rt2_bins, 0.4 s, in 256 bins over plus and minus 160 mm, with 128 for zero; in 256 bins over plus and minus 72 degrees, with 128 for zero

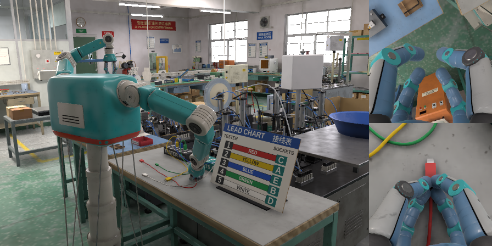R 318 -356 14, 52 50 -70, 16 -85 -50, 2, tips 0 -6 125, 9 0 125, 0 9 121, -9 0 121. L 425 357 511, 0 -1 -100, 1 -100 1, 24, tips 0 19 123, 19 0 123, 0 -19 123, -19 0 123. Base. Camera -964 -1273 628, 78 59 -21, 60 -80 -2

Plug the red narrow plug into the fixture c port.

0 128 128 128 128 128 128 255 128 132 125 122 128 123 128 120 124 136 128 125 128 128 128 128 128 128 206 128 128 128 128 128 128 128 128 128 128 128 128 128 128 128
